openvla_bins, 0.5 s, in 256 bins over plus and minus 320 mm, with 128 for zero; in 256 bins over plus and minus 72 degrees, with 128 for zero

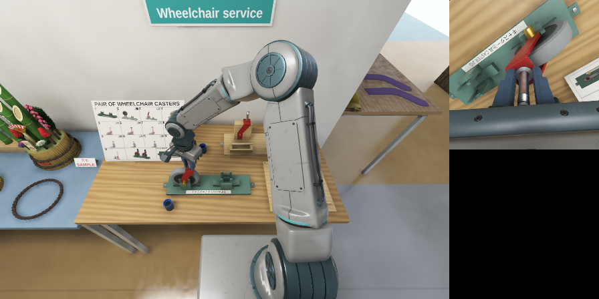R -140 62 775, 0 63 78, -87 -39 31, 22. Base. Head 0 51. Camera 800, 0 -63 -78

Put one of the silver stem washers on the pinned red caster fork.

128 128 128 128 128 128 89 128 128 128 128 128
